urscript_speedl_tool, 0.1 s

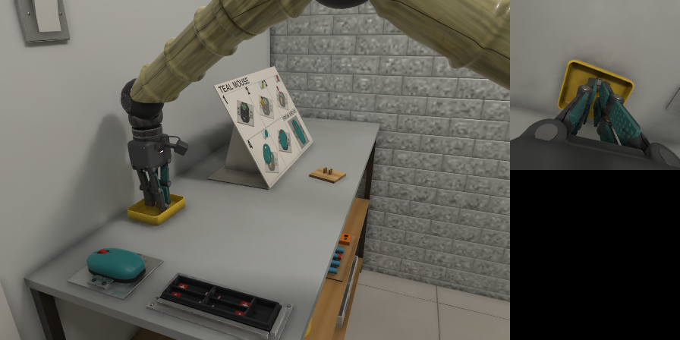R -235 379 756, 1 100 0, -39 0 -92, 8. Camera 1178, -1 38 92, 100 2 0

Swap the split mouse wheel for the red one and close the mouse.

speedl(in_tool([-0.007, 0.007, -0.003, -0.03, 0.01, 0.00]), a=5)
rq_move(201)
